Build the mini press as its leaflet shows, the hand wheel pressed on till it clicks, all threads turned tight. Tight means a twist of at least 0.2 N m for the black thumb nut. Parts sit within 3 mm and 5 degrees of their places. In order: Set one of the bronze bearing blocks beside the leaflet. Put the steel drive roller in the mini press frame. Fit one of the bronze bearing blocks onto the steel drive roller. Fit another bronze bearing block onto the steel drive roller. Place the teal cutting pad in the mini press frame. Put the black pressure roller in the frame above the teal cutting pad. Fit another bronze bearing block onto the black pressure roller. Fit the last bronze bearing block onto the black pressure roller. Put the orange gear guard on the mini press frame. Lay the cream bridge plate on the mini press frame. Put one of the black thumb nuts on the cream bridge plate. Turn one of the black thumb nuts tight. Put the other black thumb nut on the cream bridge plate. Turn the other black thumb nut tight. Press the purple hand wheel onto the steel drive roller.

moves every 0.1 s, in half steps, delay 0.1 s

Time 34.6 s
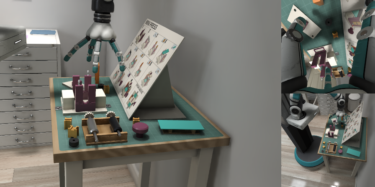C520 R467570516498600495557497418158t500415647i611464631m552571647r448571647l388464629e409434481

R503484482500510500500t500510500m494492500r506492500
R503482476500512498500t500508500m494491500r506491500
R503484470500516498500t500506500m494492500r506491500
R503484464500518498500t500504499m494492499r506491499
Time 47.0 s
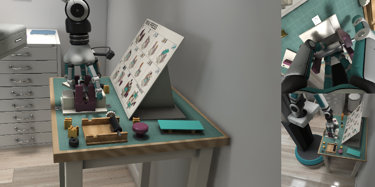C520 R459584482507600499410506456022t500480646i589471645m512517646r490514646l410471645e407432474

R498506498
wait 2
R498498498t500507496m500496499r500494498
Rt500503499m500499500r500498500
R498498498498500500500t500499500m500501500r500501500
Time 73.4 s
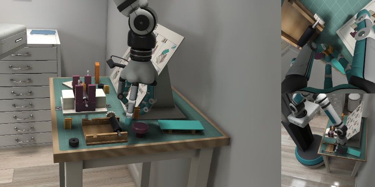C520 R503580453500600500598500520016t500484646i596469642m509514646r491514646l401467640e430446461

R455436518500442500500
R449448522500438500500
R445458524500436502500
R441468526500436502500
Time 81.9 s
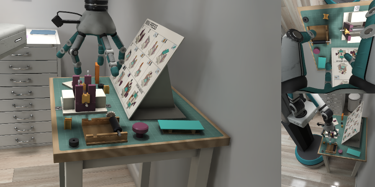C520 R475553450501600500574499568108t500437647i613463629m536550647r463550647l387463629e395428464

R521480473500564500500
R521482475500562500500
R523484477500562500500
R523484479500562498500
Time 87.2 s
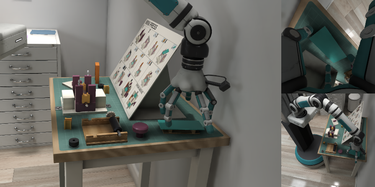C520 R541590454500600500401500487124t500430647i613463629m541556647r459557647l387463629e454475461

R498516498
hold
R498498500
hold
Rt500503500m499499500r501499500
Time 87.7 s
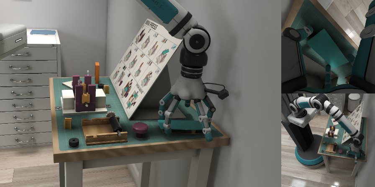C520 R540593454500600500401500487124t500430647i613463629m541556647r459557647l387463629e454476461

Rt500507500m497496500r503496500
Rt500506500
Rt500503500m497496500r503496500
Rm497496500r503496500
Rm497496500r503496500
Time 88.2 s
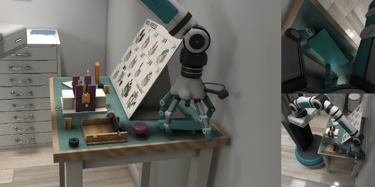C520 R540593454500600500401500487112t500436647i613463629m538552647r462552647l387463629e454476461

Rt500501500m497496500r503496500
Rt500503500m497496500r503496500
Rt500504500m499500500r500501500
Rm500501500r500501500
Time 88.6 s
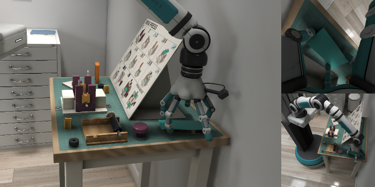C520 R540593454500600500401500487107t500437647i613463629m536549647r464549647l387463629e454476461

Rt500501500i499500501m498498500r502498500l501500501
Rt500502500i495502505m496495500r504494500l505502505
Ri494502505l506502505
Rt500503500i494502505r504495500l506502505
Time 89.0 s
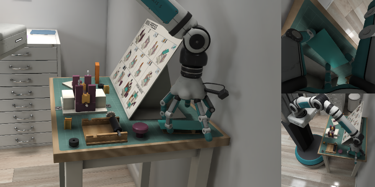C520 R540593454500600500401500487104t500438647i609464632m535548647r464548647l391464632e454476461

Rt500504500i496501503r504497500l504501504
Ri494502504l506502505
Ri494502504m496497500l505502504
R498496498i494502504r504498500l502501501
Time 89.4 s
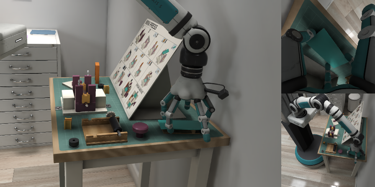C520 R540593454500600500401500487104t500439647i602467637m535547647r464547647l398467638e454476461

R494484488500494500500i495502503
R489468476500486500500
R481460457500474500500
R476462445500462500500
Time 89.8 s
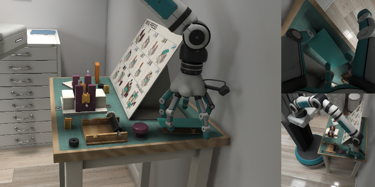C520 R539588449500600500403500477104t500439647i598468640m535547647r464548647l400468640e452472459

R472466443502456500500
R470470449500452500500
R470472455500450500500
R469472461500448500500
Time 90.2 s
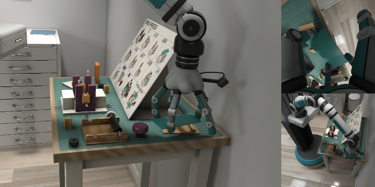C520 R533582438500600500417501444104t500439647i598468640m535547647r464548647l400468640e447465454

R467476465500448502500
R467478469500448500500
R469478471500448500500m495498500r505498500
R467480475500448500500
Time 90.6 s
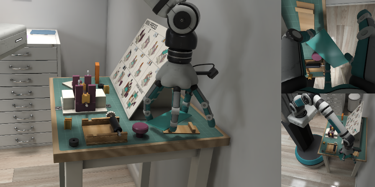C520 R526577431500600500445501416104t500439647i598468640m535547647r464548647l400468640e442460451

R467482479500446500500
R467482479500446500500
R467482481500446502500
R467482485500446500500
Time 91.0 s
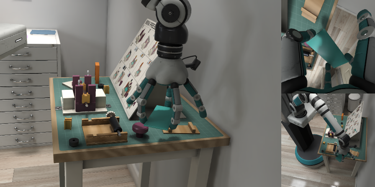C520 R520573426500600501483500401104t500439647i598468640m535548647r465548647l400468640e438455449

R464484487500446500500
R464484487500446500500
R464486489500444500500
R464488493500444500500
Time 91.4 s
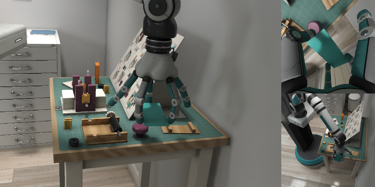C520 R512571423500600501525500403104t500439647i598468640m535548647r465548647l400468640e432450449

R462486493500446500500
R462488495500446502500
R462488497500444502500
R462488499500444500500
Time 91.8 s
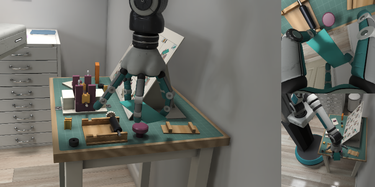C520 R504568422500600500562501422104t500439647i598468640m535548647r465548647l400468640e427445449

R460488501500444500500
R460488503500444500500
R458490505500444500500
R456490506500444500500
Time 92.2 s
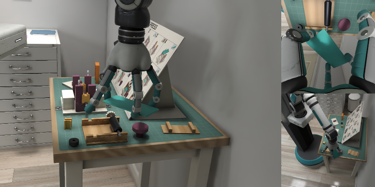C520 R496566422500600500589500454104t500439647i598468640m535548647r465548647l400468640e421441450

R454490508500442500500
R454490512502442500500
R449490516502442500500
R445490520500442500500
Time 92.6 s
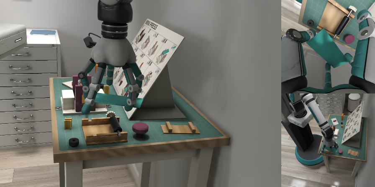C520 R486564425500600501600500497104t500439647i598468640m535548647r465548647l400468640e413436453

R435492532500446500500
R426492545500452502500
R422492561500470502500m494497499r506498499
R423496575
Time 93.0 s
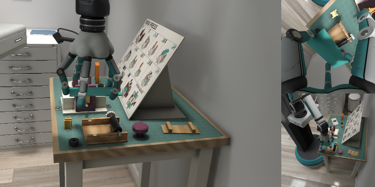C520 R471563434500600500595500530104t500439647i598468640m535548647r465548647l400468640e401430458

R431500588
R443502594
R458504601
R472506603
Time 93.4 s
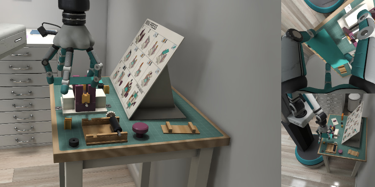C520 R458564454500600500595500531104t500439647i598468640m535548646r465548646l400468640e389427465

R486506600502500500500
R497506594
R505508580
R512508566
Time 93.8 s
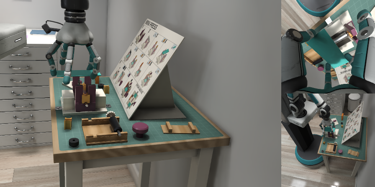C520 R456565474500600500595500531104t500439647i598468640m535548646r465548646l400468640e389427469

R511512542
R505516522
R502512508
R502504500
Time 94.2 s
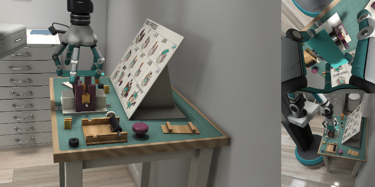C520 R457568481499600500595501531104t500439647i598468640m535548646r465548646l400468640e393427471

hold
hold
hold
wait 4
R498510496
